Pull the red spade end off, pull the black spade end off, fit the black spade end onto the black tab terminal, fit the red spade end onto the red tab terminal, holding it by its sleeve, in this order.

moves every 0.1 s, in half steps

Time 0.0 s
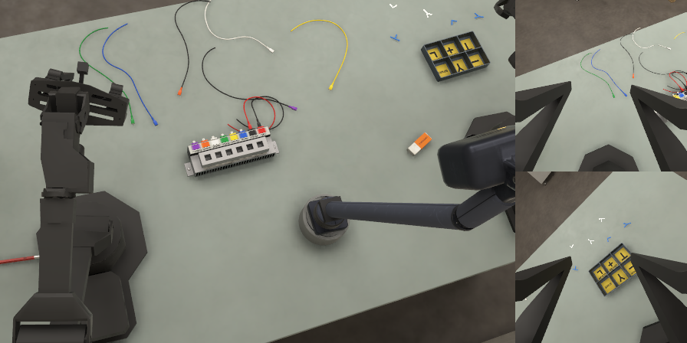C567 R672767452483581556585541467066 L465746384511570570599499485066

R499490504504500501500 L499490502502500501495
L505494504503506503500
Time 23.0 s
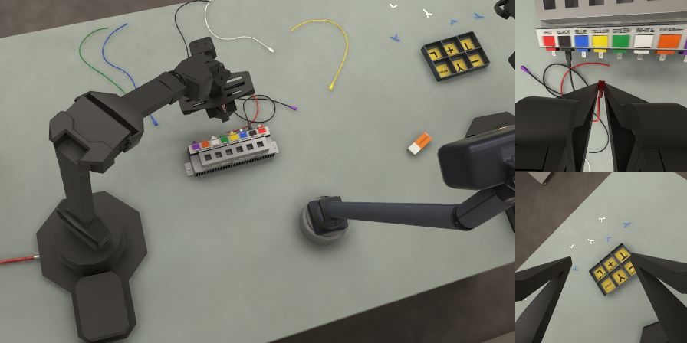C567 R672767451483581556585541467066 L527800399528596501411527464006

L620488518496496520500
L588502515493500515500
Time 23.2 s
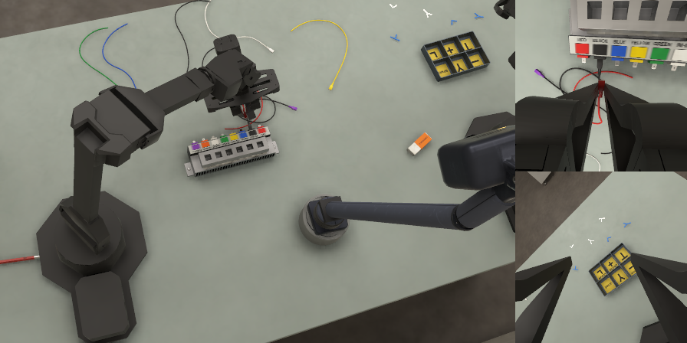C567 R672767451483581556585541467066 L537799399521598499409519462006

L553508510492500512500
L529506507491500508500
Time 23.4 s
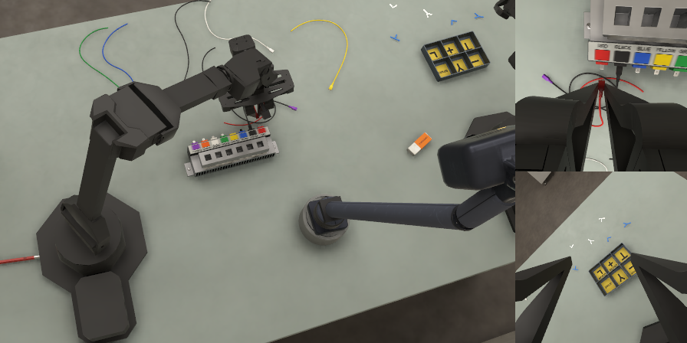C567 R672767451483581556585541467066 L542801400517599496409514461006

L517500505494500505500
hold
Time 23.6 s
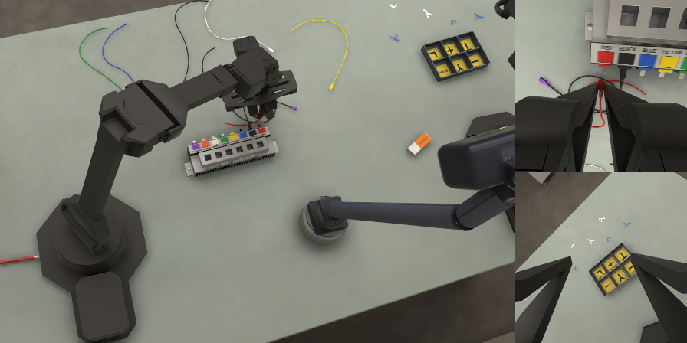C567 R672767451483581556585541467066 L543802400514599494408511461006

hold
hold
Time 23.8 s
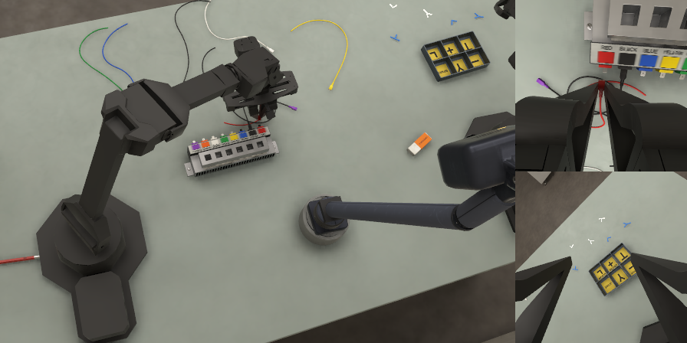C567 R672767451483581556585541467066 L543803400513599493408509461006

hold
L512490502501502498500
L511494499497506501500
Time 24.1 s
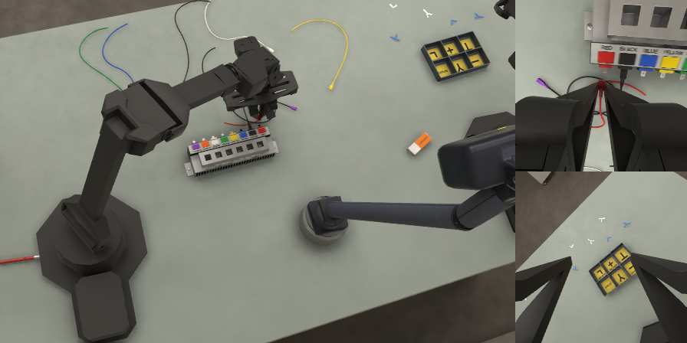C567 R672767451483581556585541467066 L543803400513599492408509461006

L511496499496506501500
L511496499496506501500
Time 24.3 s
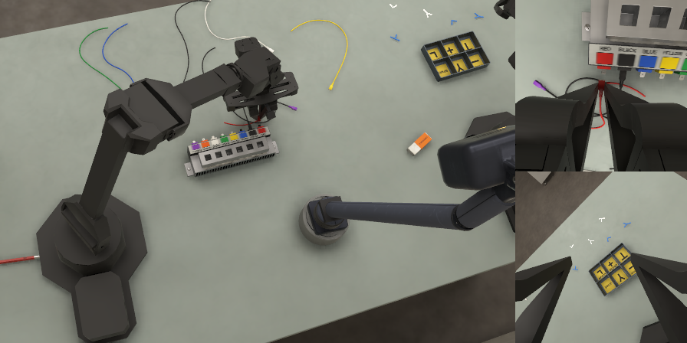C567 R672767451483581556585541467066 L543804400512599491408507462006

hold
hold
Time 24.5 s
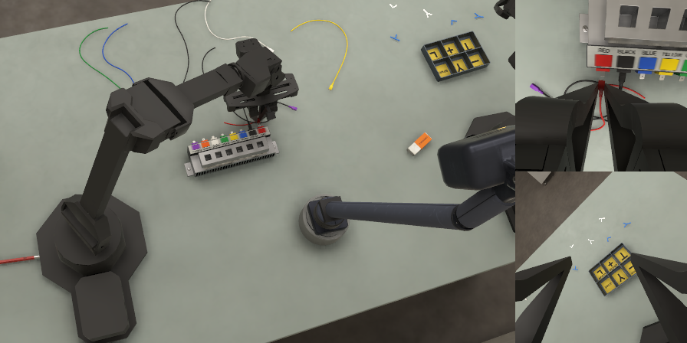C567 R672767451483581556585541467066 L543805399510599489407505463006

L511486505503502497500
hold
L511486504
L513486500503502499500
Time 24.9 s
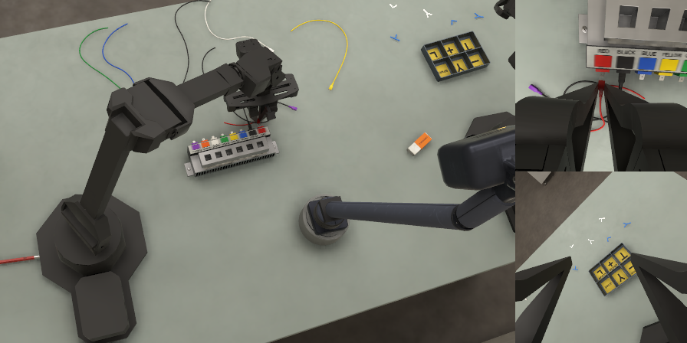C567 R672767451483581556585541467066 L543805399510599488407505463006

L514486496
L514486494
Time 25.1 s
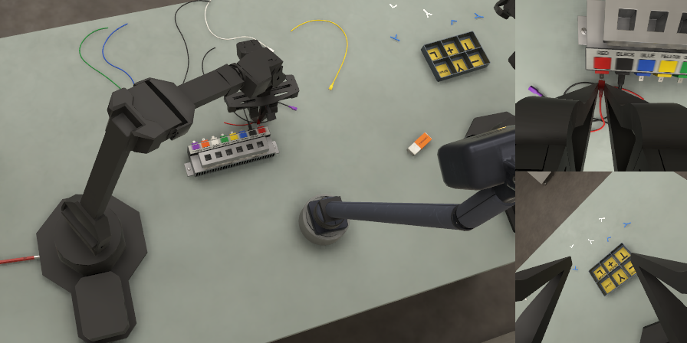C567 R672767451483581556585541467066 L543805398509599488407504463006

L513486498503500499500
hold
hold
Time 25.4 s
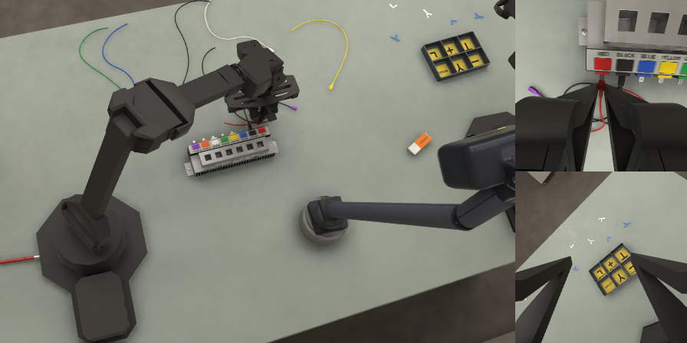C567 R672767451483581556585541467066 L543805398509599488407504463006

L528480465498506493500
L544474432494510492500
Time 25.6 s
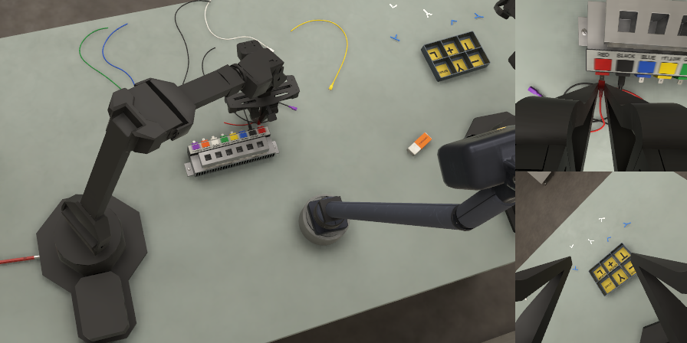C567 R672767451483581556585541467066 L543805398509599487407504462006

L556474406490504491500
L565474390488502492500
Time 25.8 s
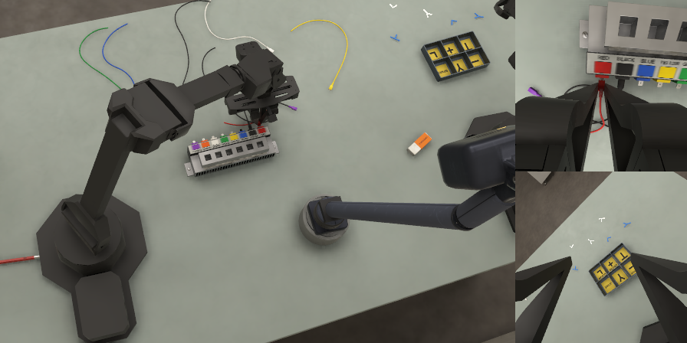C567 R672767451483581556585541467066 L543805397510599487408504461006

L567474387490522491500
L568476389491546489500
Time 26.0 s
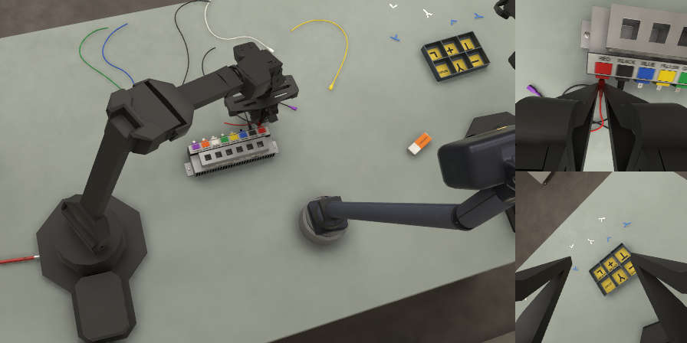C567 R672767451483581556585541467066 L543805397510599488409504458007

L568476389490532491500
L567476391487508494500
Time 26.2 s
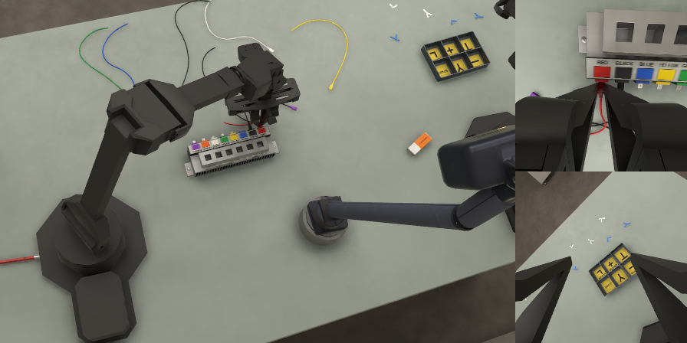C567 R672767451483581556585541467066 L543805396510599487407505463007

L567478393490516493500
L567478393491538489500
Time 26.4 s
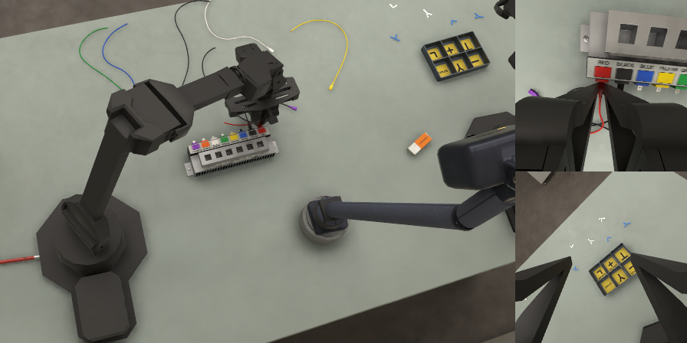C567 R672767451483581556585541467066 L543805396510599487408504460007

L567478393491538489500
L559478405492520493500
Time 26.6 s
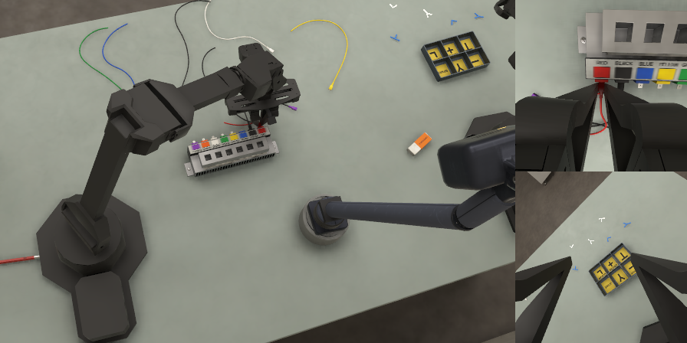C567 R672767451483581556585541467066 L543805396510599487406505466007

L528484463497502497500
L497490522504494499500
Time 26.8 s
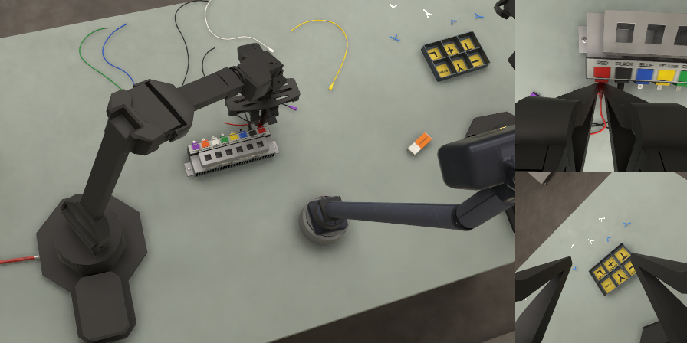C567 R672767451483581556585541467066 L543805396510599487407505463007

L489492536508496500500
L488492538
hold
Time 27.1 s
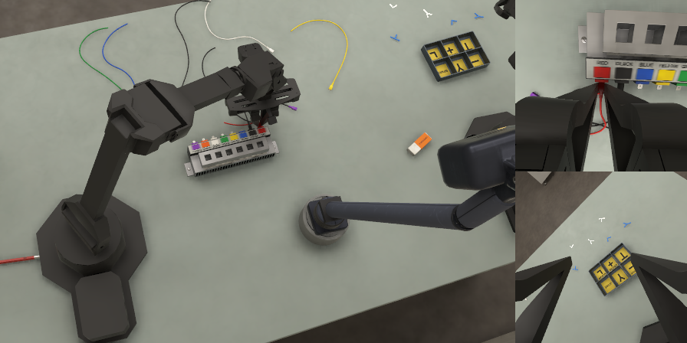C567 R672767451483581556585541467066 L543805396510599487407505464007

hold
L494492527507498498500
L498492518505500497512
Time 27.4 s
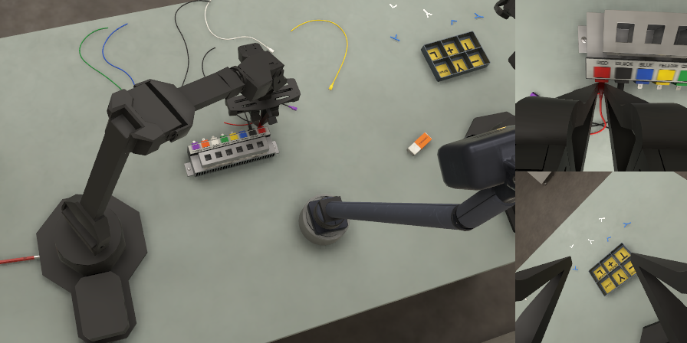C567 R672767451483581556585541467066 L543805396510599487407505464007

L500492515
hold
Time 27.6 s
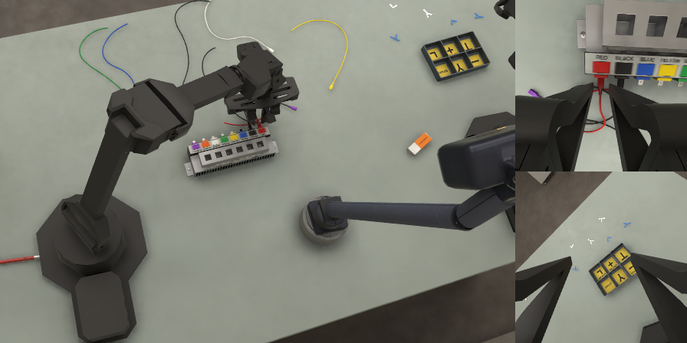C567 R672767451483581556585541467066 L543805398510599488407505463018

hold
L507484504
L508464507504502495500
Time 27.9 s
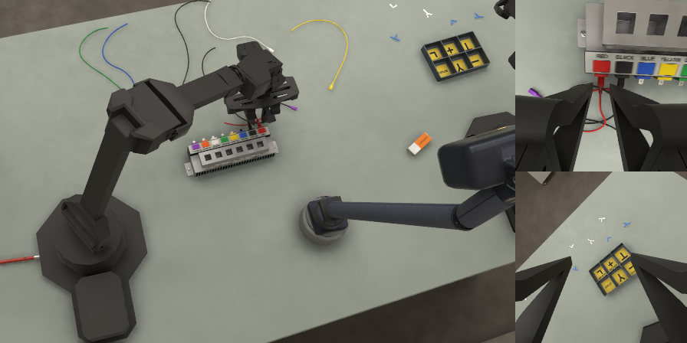C567 R672767451483581556585541467066 L543805398510599488407505463019

L508440509507502492500
L501420511512500487500
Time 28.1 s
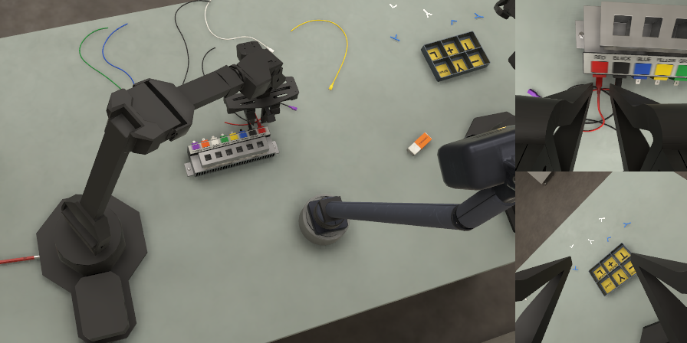C567 R672767451483581556585541467066 L542804397509599487407504464019

L490404512520500483500
L474400511527500479500
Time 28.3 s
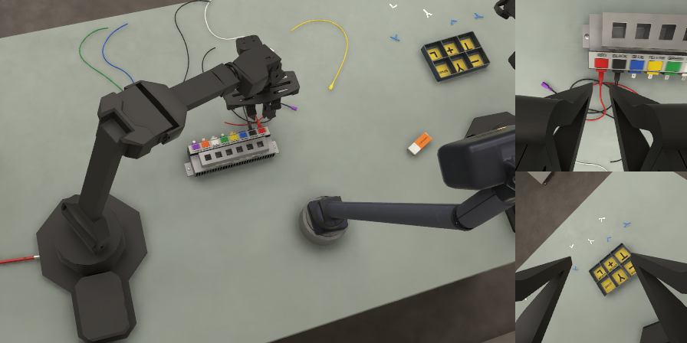C567 R672767451483581556585541467066 L542798398513599492407509464019

L457404510532498477524
L451404510535498473500
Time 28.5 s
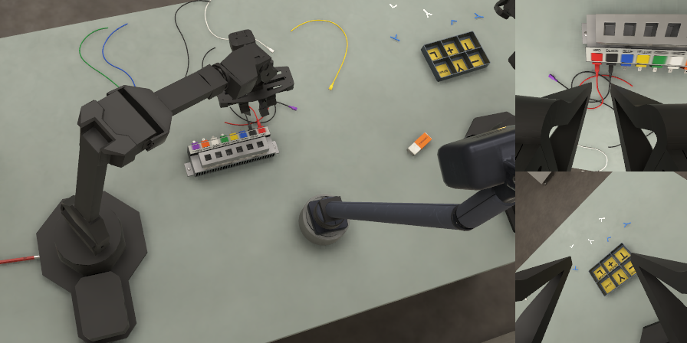C567 R672767451483581556585541467066 L540793398517599497408515465021

L449404509538498472540
L454410507535498475536
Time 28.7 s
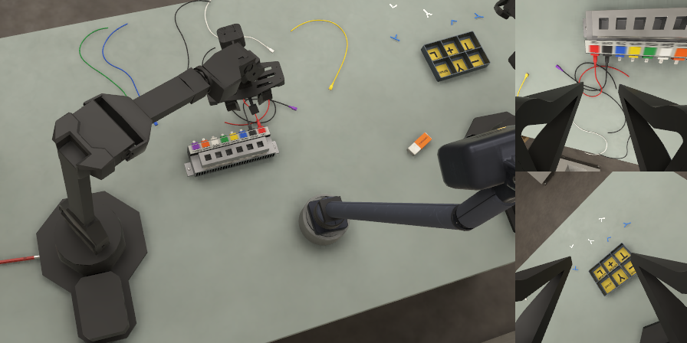C567 R672767451483581556585541467066 L535786398525596508409526467044

L463420505530498478500
L474438504522498482500
